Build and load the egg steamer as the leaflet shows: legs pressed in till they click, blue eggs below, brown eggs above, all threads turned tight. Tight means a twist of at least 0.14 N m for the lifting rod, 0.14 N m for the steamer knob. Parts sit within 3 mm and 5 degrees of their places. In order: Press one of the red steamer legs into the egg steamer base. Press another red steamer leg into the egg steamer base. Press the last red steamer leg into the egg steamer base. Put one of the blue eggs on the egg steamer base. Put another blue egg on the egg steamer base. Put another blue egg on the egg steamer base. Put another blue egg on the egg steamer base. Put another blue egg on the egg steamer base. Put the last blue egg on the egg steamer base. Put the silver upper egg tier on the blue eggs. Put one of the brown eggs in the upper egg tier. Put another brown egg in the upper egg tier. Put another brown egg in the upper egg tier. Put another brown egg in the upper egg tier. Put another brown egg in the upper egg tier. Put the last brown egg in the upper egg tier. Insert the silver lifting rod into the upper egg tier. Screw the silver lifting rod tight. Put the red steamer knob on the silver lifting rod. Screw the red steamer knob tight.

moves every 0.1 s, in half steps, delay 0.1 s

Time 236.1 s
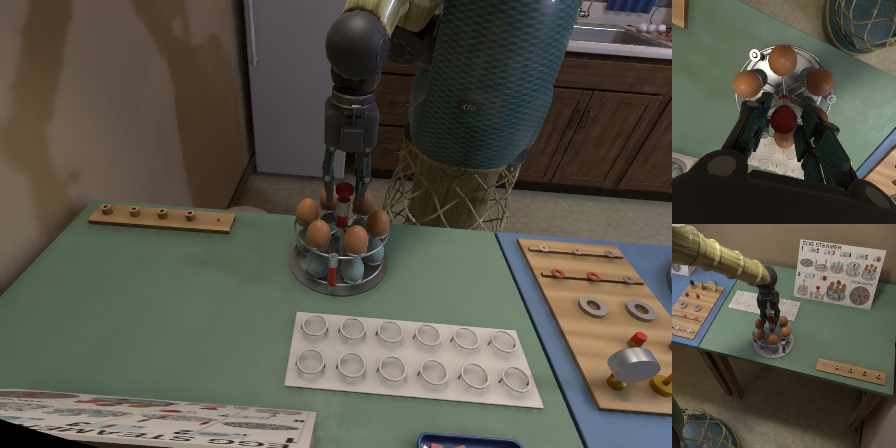C538 R509592390500600500600500506040e553452466

R500500500500426500500e434490522
R500500500500408500500
R500500500500400500500
R501498502500400500500e412498526
R503498500500400500500
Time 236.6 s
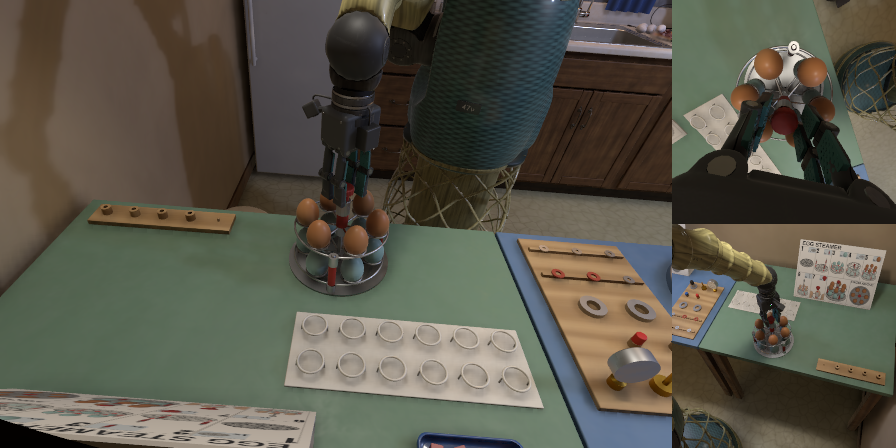C538 R509592390500600500566500575040e536450471

R500498500499400498500
R500500500500402497500
R500500500502402499500e411518522
R500500500500402500500
R500500500500400500500e413524520
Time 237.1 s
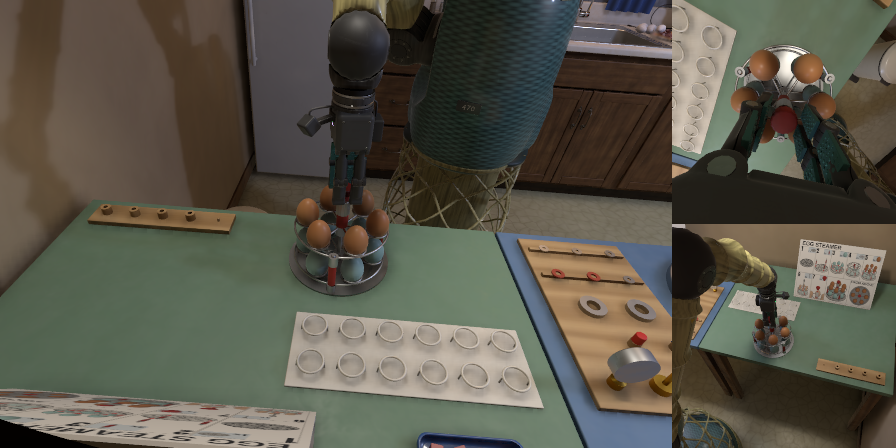C538 R509592390500600501478499598040e512452478

R502500499500400500500
R500500500499402498500
R500500500499402498500e417540520
R501500502500400500500
R500500500500400500500e424546512
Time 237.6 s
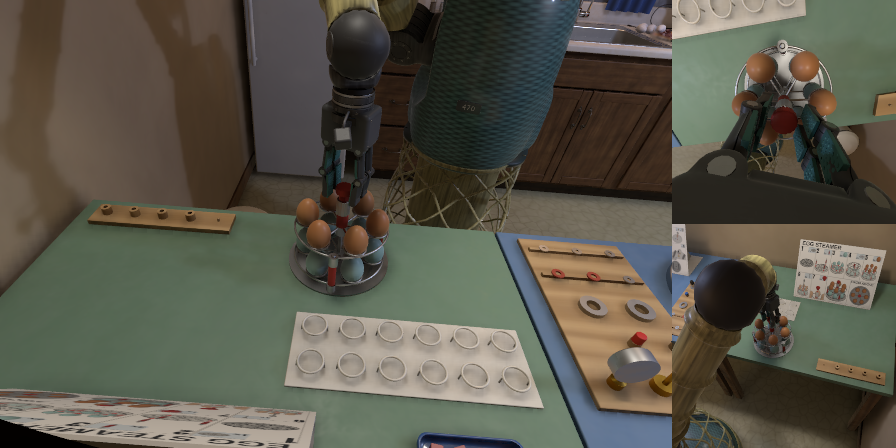C538 R509592390500600500408500539040e489460483

R502500499500404500500
R500500500500418500500
R501500502502438499500e458534507
R503498500500464500500
hold
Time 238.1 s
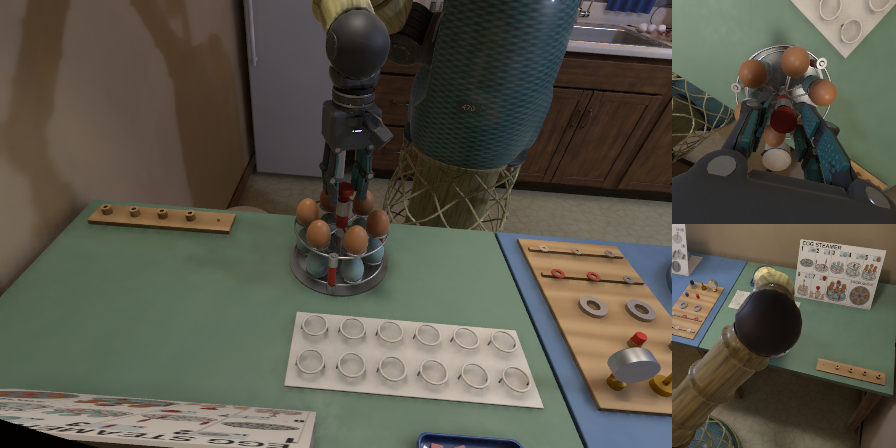C538 R508592390500600500406500466040e473470486

R502500499
R502500499500502500485
hold
hold
hold
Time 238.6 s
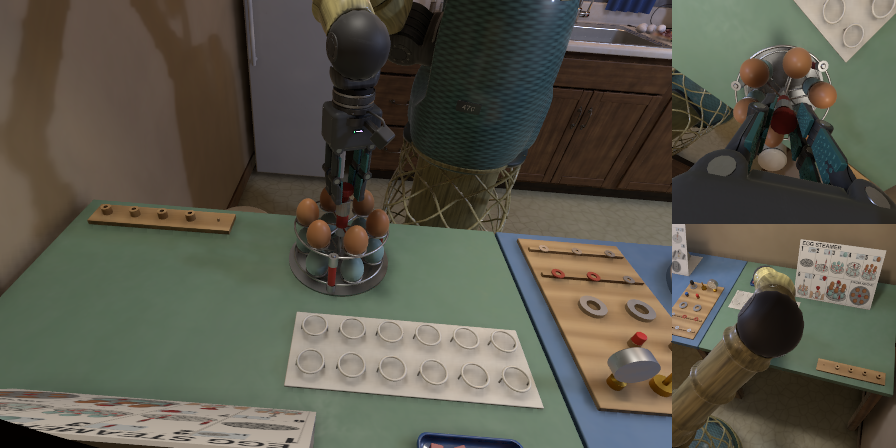C538 R509592390500600500407500464029e472471486

hold
R500500500500500500495
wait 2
R501500502500524500500
R501500502500552500500
R501500502500578500500e546466491
R501500502502594499500
R501500502502600499500
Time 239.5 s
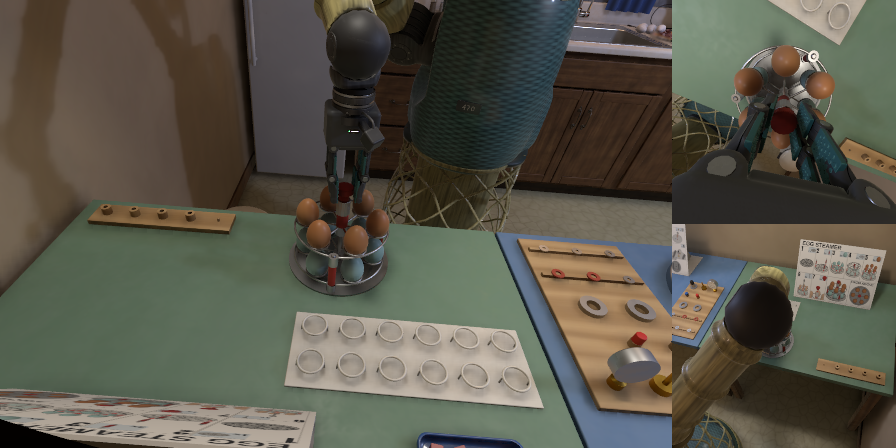C538 R509592390500600500400500498028e478466485

R501500502501600502500e575460484
R501500502501600502500
R501500502501600502500
R503500500501600502500e587468480
R503500500501600502500
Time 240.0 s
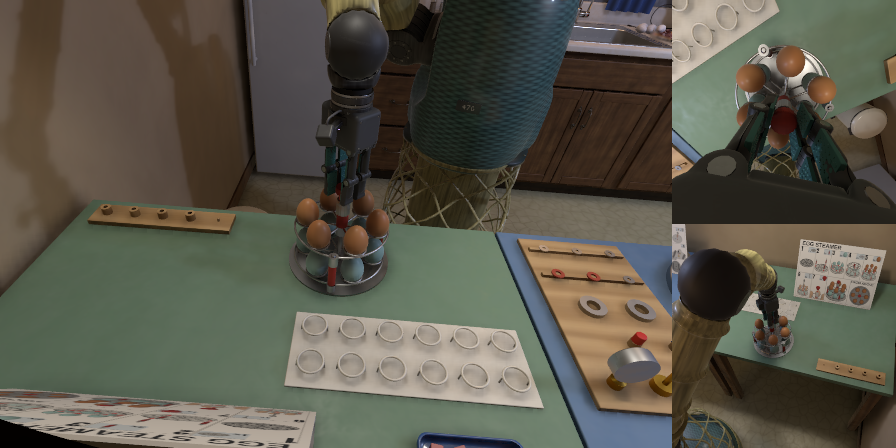C538 R508592390501600500440500580028e498456481

R501500502501600502500
R503500500501600502500e586482475
R503500500501600502500
R502500499500600500500
R502500499500600500500
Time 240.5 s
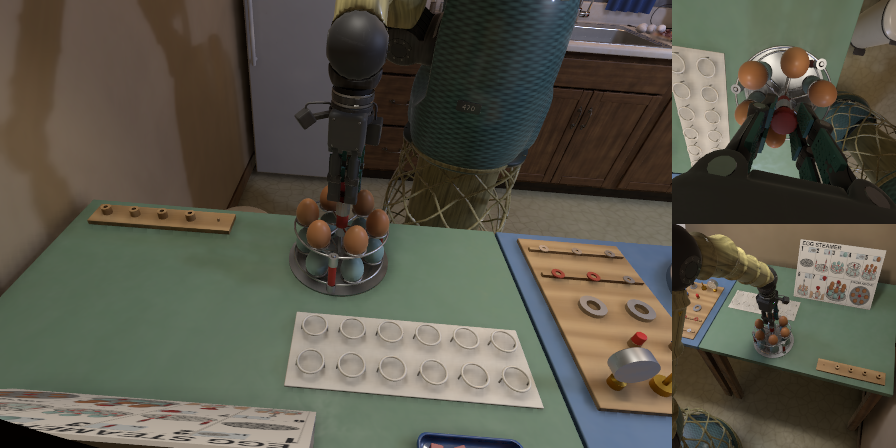C538 R508592390500600500530500595028e521450475

R502500499501598502500e585500474
R502500499501598502500
R502500499500596500500
R502500499500584500500
R502500499501564502500
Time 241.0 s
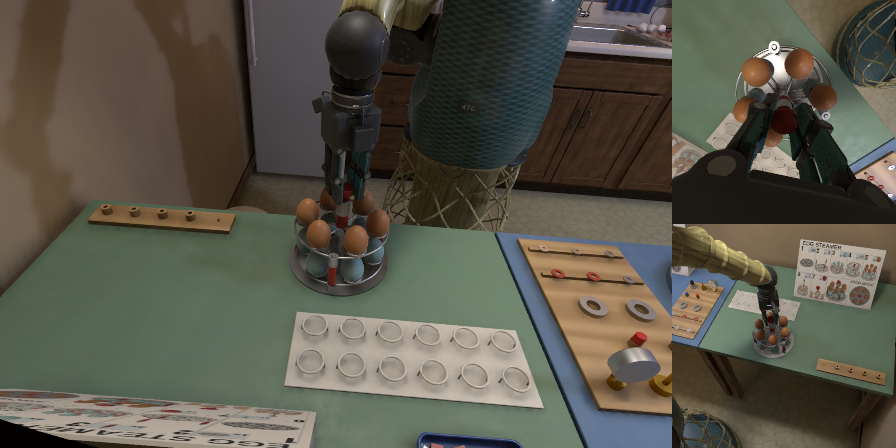C538 R509592390500600500595500532028e545450468

R500500500500534500500e527506490
R500500500500510500500
hold
hold
R502500499500500500511
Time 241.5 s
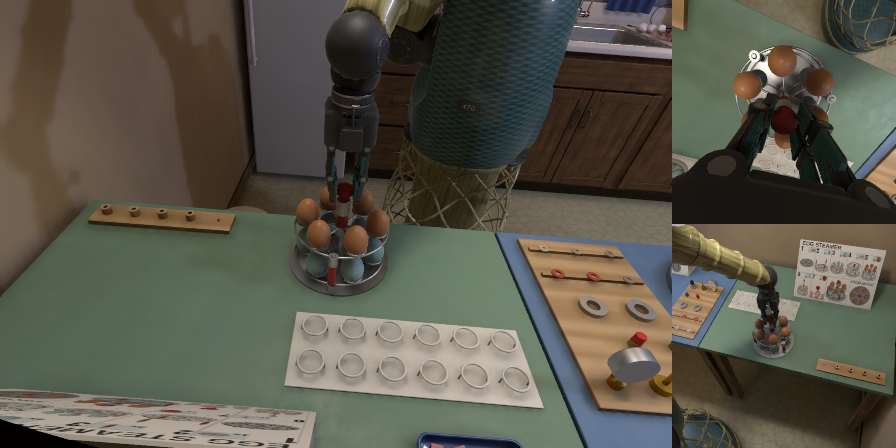C538 R509592390500600500600500502028e553451466

hold
hold
hold
R500500500500486500500
R500500500500462500500
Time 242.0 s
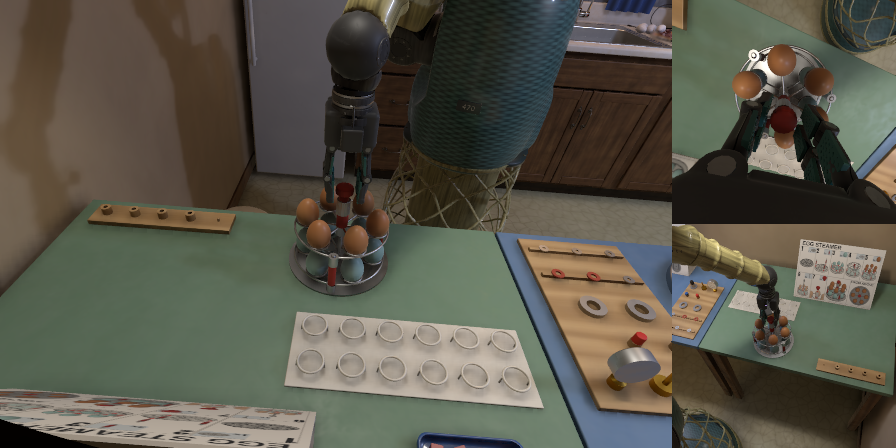C538 R509592390500600500600500502039e553452466

R498500501500436500500e442490519
R500500500500416500500
R500500500500404500500
R500500500500400500500e410496527
R500500500499400498500
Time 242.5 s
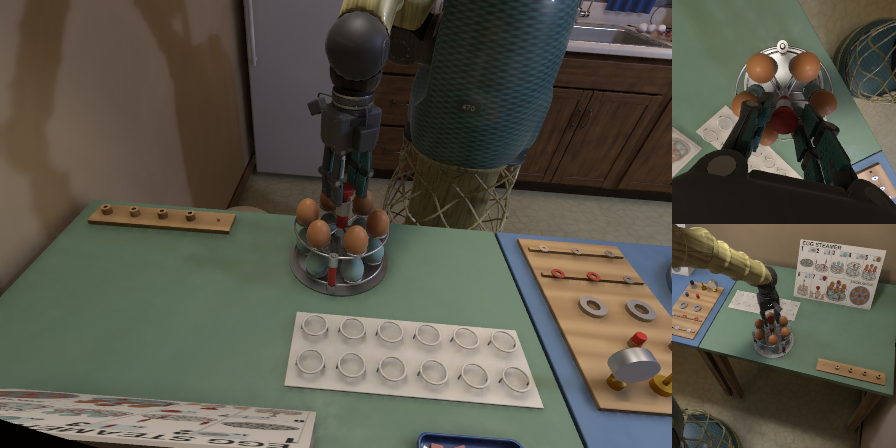C538 R509592390500600500579500561039e538450470

R500498500499402498500
R501498502500402500500e415510524
R503500500500400500500
R500500500502400499500
R500500500502402499500e413526520
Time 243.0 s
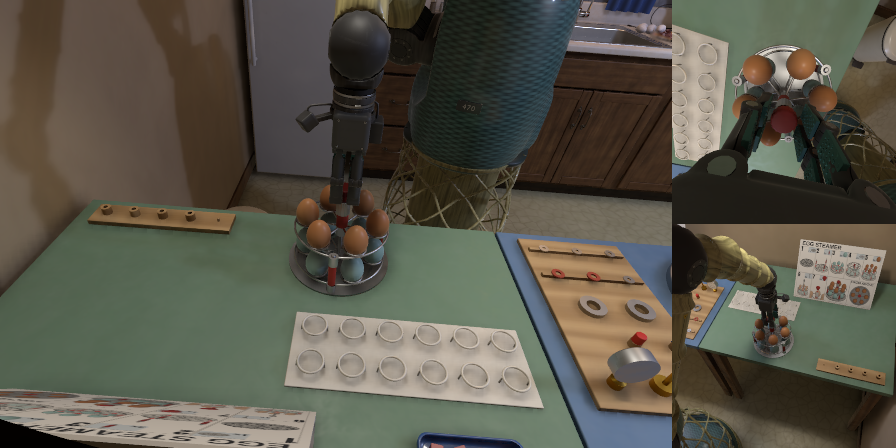C538 R509592390500600500496500600039e513451477

R502500499499402498500
R500500500499400498500
R500500500500400500500e419536518
R502500499500400500500
R500500500500402500500
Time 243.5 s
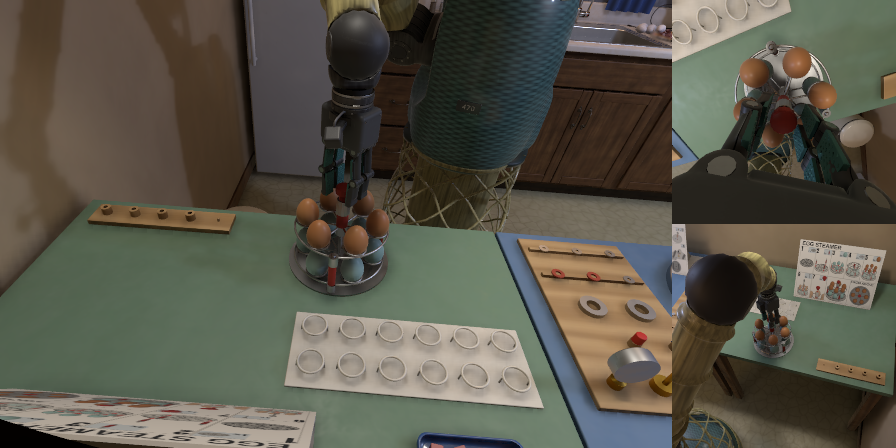C538 R509592390500600500417500555039e490459482

R500500500500402500500e427544512
R503500500500410500500
R500500500500426500500
R503500500500450500500
R503500500502478499500
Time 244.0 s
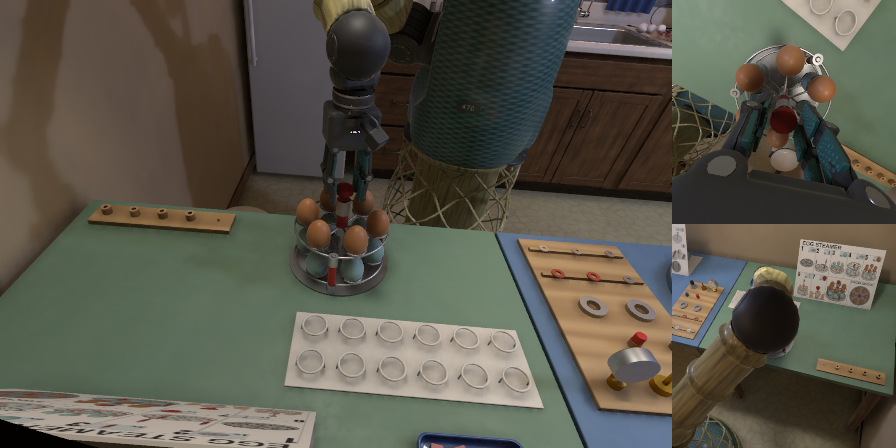C538 R508592390500600500404500473039e473470485

hold
hold
R500500500498502501486
hold
R500498500500500500500
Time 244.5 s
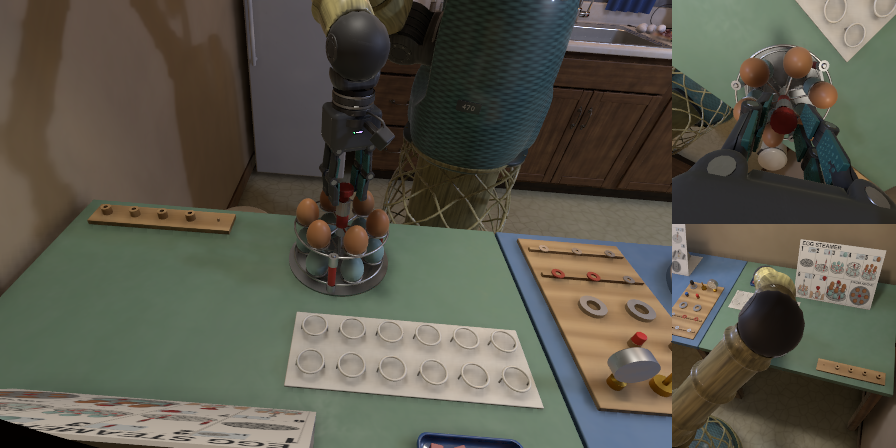C538 R509592390500600500407500464035e472471485

R500498500
hold
R500498500500500500496
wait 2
R500498500500526500500e510492500
R500498500500558500500
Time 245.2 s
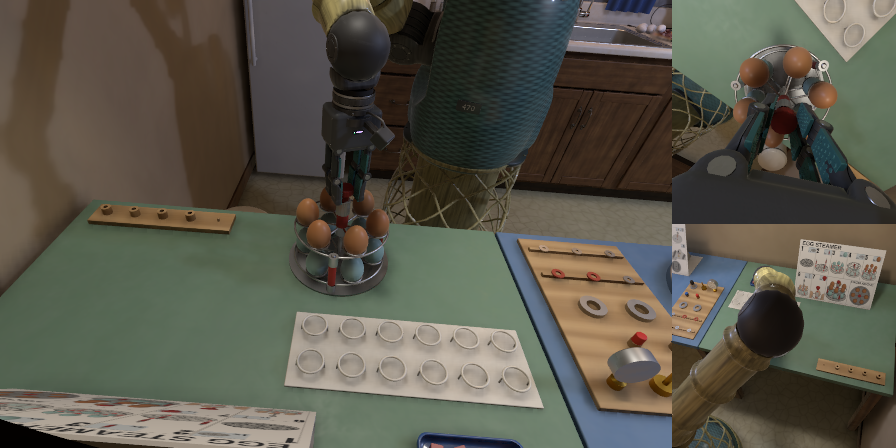C538 R509592390500600500407500464028e472471485

R503498500500582500500
R503500500500598500500e564456489
R500500500500606500500
R500500500500608500500e578458484
R501500502501608502500
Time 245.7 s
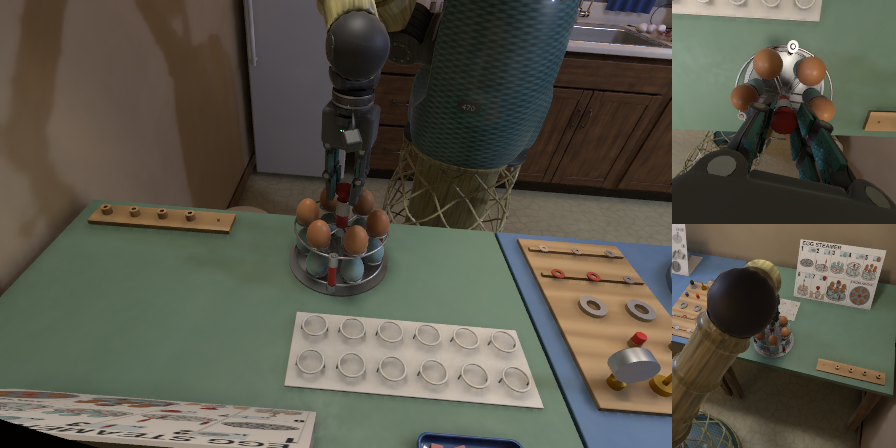C538 R508592390501600500413500549028e491459482

R501500502501608502500e587464480
R500500500501606502500
R500500500501606502500
R503500500501606502500e594478475
R502500499501608502500
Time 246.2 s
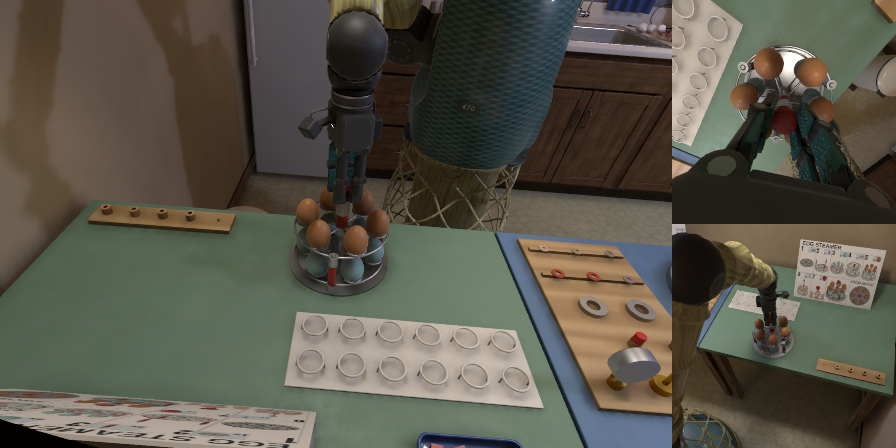C538 R508592390501600500486500599028e510452478

R500500500501608502500
R500500500501604502500e591494474
R502500499501588502500
R500500500500570500500
R500500500500558500500
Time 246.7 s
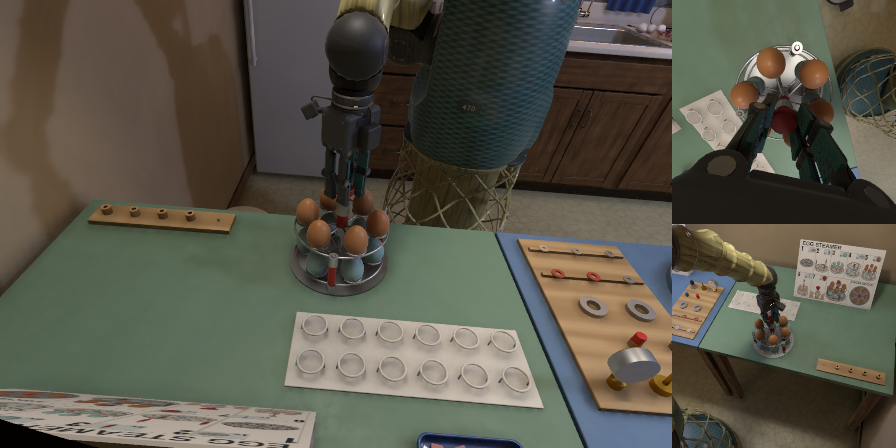C538 R509592390500600500573500568028e534449471

R502500499501552502500
R500500500501550502500e542504486
R500500500500550500500
R500500500500550500500
R500500500500546500500
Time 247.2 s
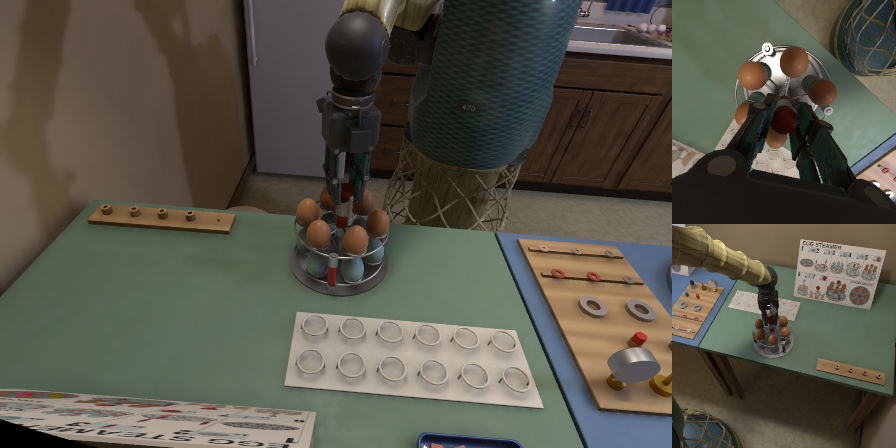C538 R509592390501600500597499524029e546450468

R502500499500530500500
hold
R500500500
hold
R500500500501500502510
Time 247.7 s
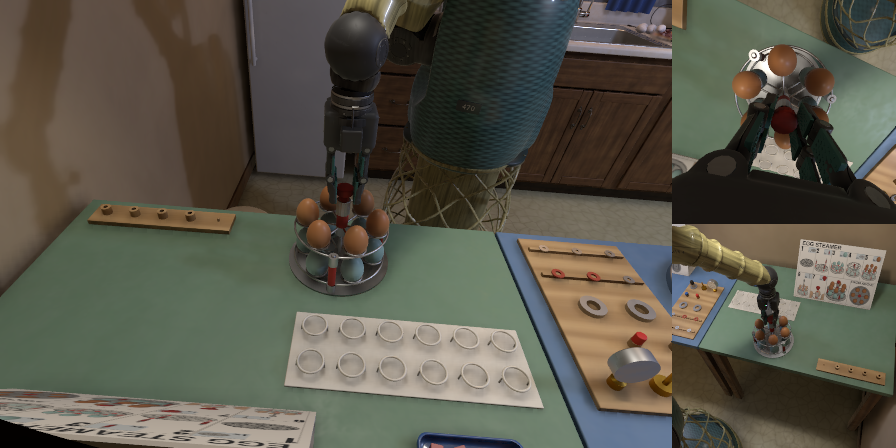C538 R509592390501600500600499502028e551451466

hold
hold
R500500500500500500486
hold
hold
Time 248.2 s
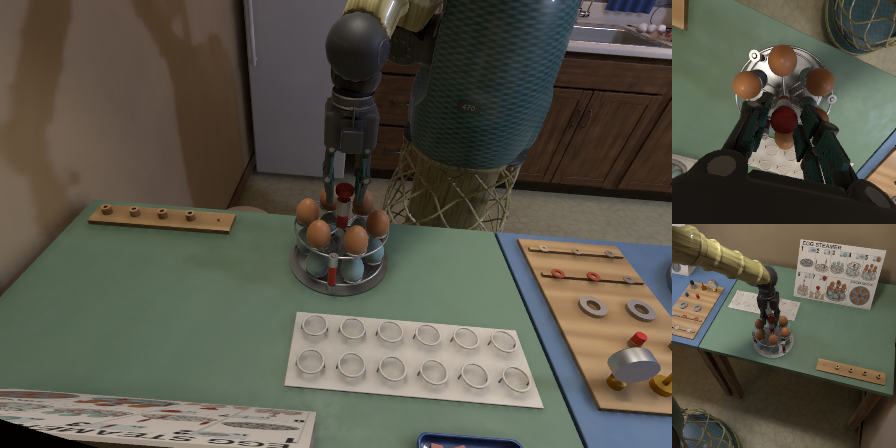C538 R509592390500600501600500502034e552452465

hold
R501498502500504500500
R501498502500520500495
R500498500500534500500e510502497
R500498500498526501500
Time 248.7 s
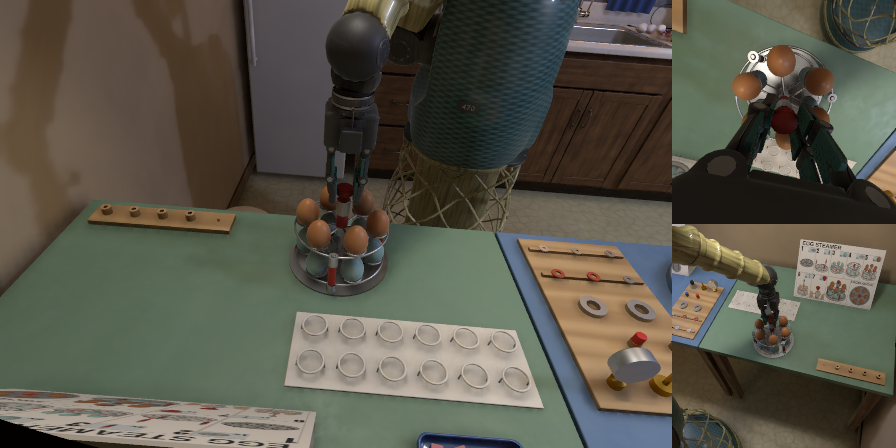C538 R509592390500600501600500496028e554452465

hold
R500500500500504500500
hold
R500500500500502500531
hold
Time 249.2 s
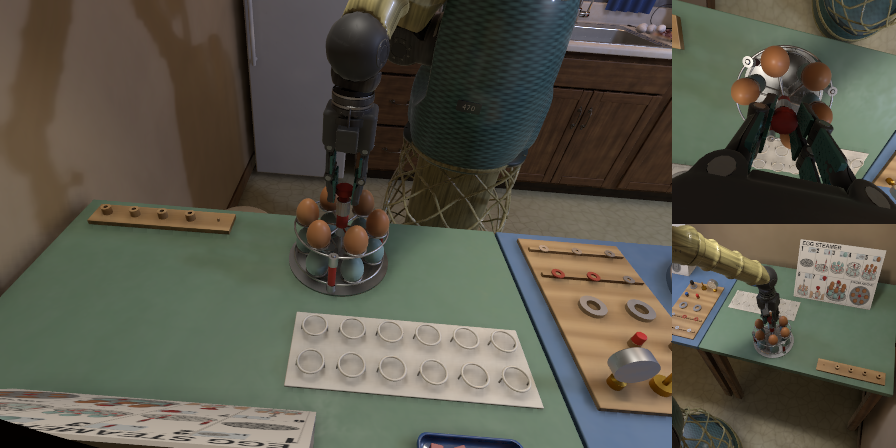C538 R509592390500600500599500486028e554452465

hold
R502500499500502500500
R503498500
R501490502
R500482500
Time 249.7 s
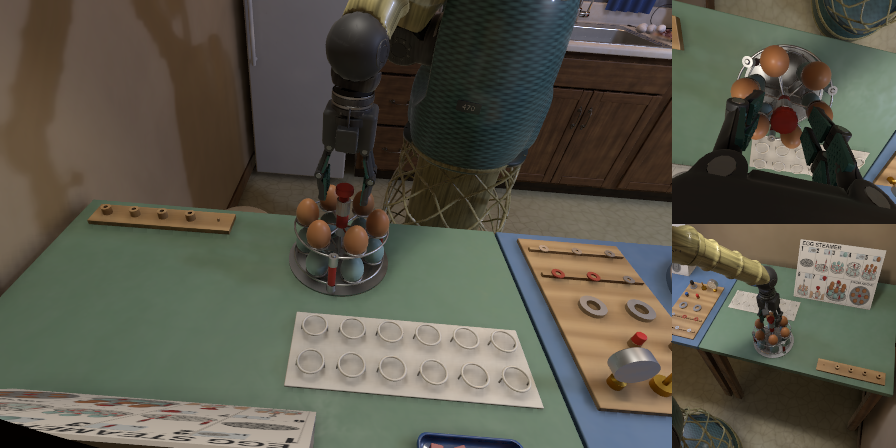C538 R509592390500600500599500485059e554452465

R500466500
R502448503
R505430514e515472546
R506420525e517468560
R510420540e526466568
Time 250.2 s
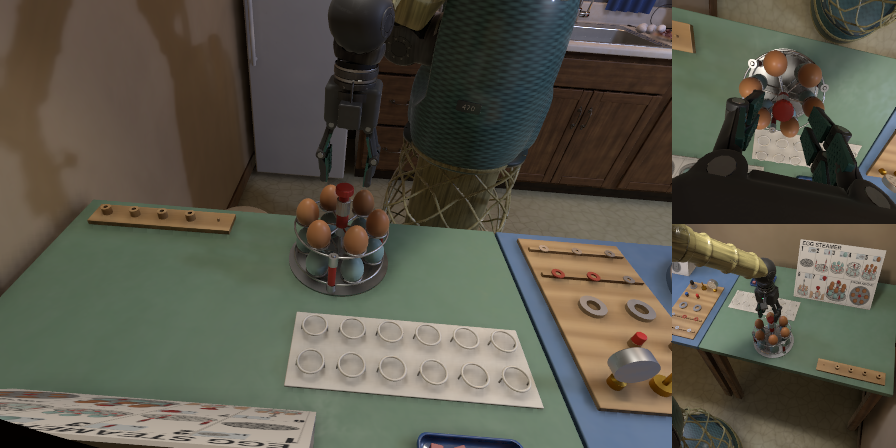C538 R509581391500600500599500485059e557448472

R514432552
R516452555
R514470549
R511488534e502486536
R508498521e488490524
